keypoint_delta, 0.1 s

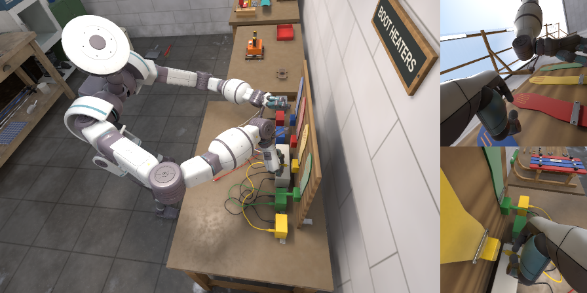R 183 980 636, 47 84 28, -21 41 -88, 0, tips 26 42 134, 27 67 136, 9 56 78. L 239 805 861, 84 -16 -52, 45 73 50, 11, tips 24 -36 133, 26 -80 136, 9 -54 93. Base. Camera 1127, -9 78 62, 99 11 0

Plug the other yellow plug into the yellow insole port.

R510499497493503504493502504t501507498i501493496m500500500 L501500500501504503497497499m500500500 B500500500
